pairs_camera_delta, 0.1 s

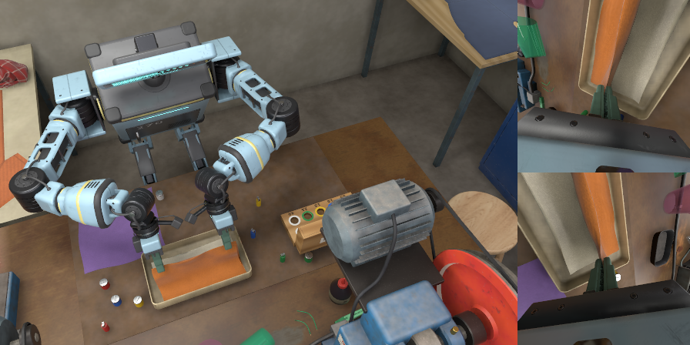R -278 265 1271, 17 87 47, 32 40 -86, 3. L -92 208 1311, 17 87 46, -33 -39 86, 2. Base. Camera 1239, -1 -62 -78

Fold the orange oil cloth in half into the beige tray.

R: position x=-3 y=-1 z=+11 rotation rx=+0.0 ry=-0.1 rz=+0.0 grip=+2 | L: position x=-2 y=-2 z=+10 grip=-2 | base forward=+0 left=+0 turn_left=+0.0
